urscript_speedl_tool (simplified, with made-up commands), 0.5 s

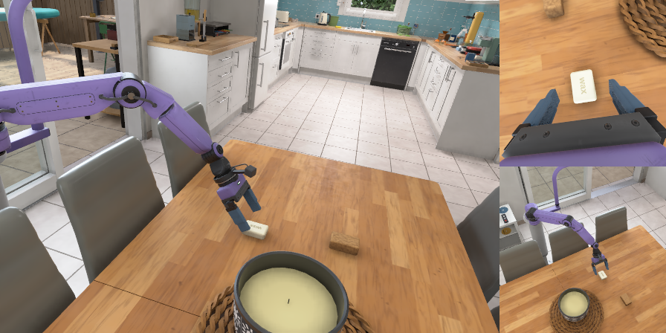R 54 580 787, 56 81 -19, -32 0 -95, 94. Camera 633, 4 47 88, 100 -9 0

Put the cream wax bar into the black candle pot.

speedl(in_tool([0.000, 0.001, 0.066, 0.00, 0.00, 0.00]), a=5)
rq_move(0)
